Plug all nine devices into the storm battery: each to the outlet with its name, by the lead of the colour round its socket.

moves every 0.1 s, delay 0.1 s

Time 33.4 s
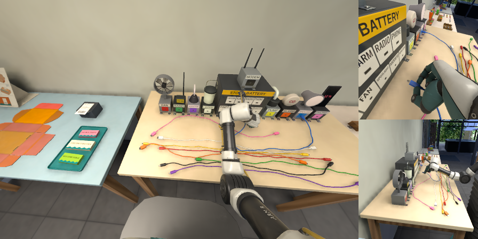C548 R595635368504588547600500491001t519534607i518556609m507545562r490543556l478542550e548623276

hold
hold
hold
hold
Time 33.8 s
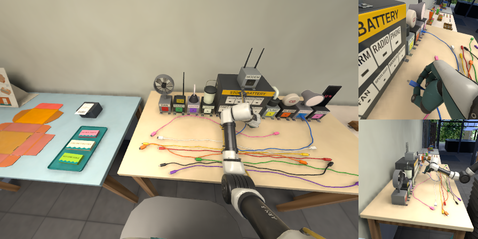C548 R596635368504588547600500491001t519534607i518556609m507545562r490543556l478542550e548623276

hold
hold
hold
hold
hold
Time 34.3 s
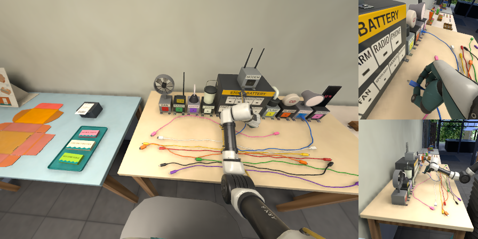C548 R596635368504588547600500491001t519534607i518556609m507545562r490543556l478542550e548623276

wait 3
R497504515497497500500
R495509531494494501500
R495508537494493501500
R498504530t501513493i503487491
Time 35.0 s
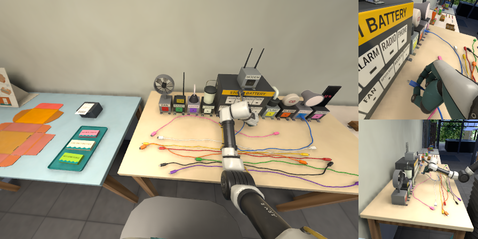C548 R595637374502590544600500495001t519534607i518556609m507545562r490543556l478542550e548620280

R500500516499498500500t501515492i503486490
Rt502517490i504484488
Rt502513493i503487492
Rt501511494i502489493
